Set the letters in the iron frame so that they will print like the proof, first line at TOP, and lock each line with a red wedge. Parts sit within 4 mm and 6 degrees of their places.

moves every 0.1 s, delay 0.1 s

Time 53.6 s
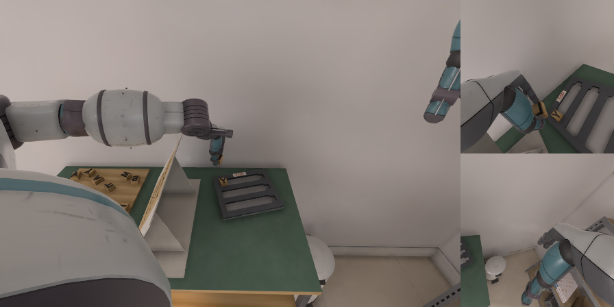C537 R585535326500600500574500568119t521486652i530630654m506630655e638526231 L493630408501600502482502402020t522471653i523416655m509444579e378555346

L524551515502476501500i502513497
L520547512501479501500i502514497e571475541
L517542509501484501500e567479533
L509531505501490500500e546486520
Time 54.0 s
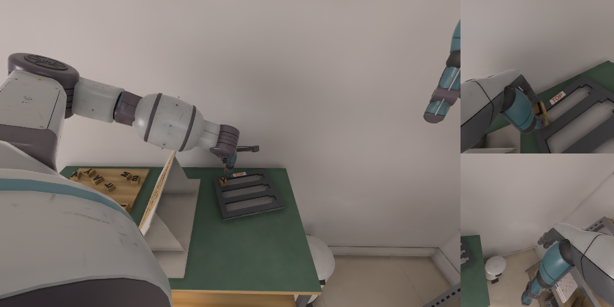C537 R585535326500600500574500568119t521486652i530630654m506630655e638526231 L502651414499600503514503401020t521470653i523416655m509444579e405544365

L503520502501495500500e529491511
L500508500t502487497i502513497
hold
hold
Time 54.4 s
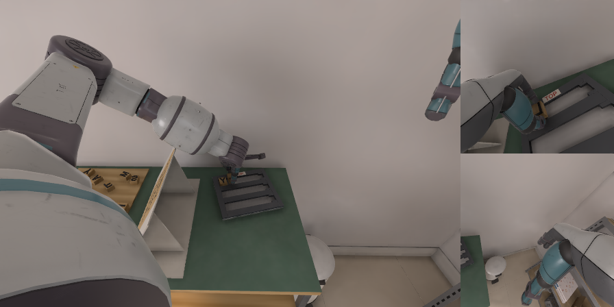C537 R585534326500600500574500568119t521486652i530630654m506630655e638525231 L504659415499600504524504403020t522471653i523416655m509444579e418539371

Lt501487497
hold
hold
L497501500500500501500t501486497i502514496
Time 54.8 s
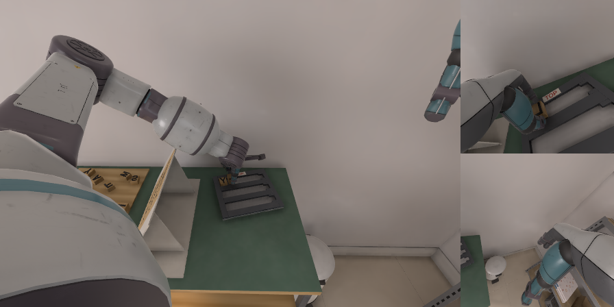C537 R585534326500600500574500568119t521486652i530630654m506630655e638525231 L504660415499600504524504403020t522471653i523416655m509444579e418539371

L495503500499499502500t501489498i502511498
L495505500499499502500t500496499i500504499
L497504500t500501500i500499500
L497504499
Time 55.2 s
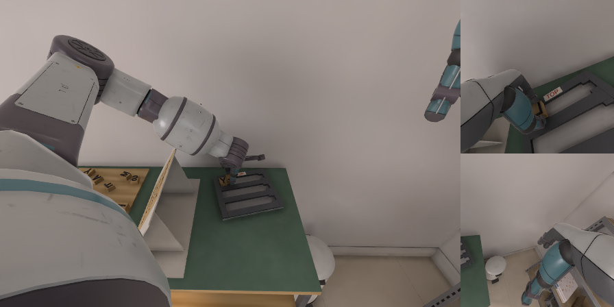C537 R585534326500600500574500568119t521486652i530630654m506630655e638525231 L503661415497600503525503403021t522471653i523415655m509444579e419539371

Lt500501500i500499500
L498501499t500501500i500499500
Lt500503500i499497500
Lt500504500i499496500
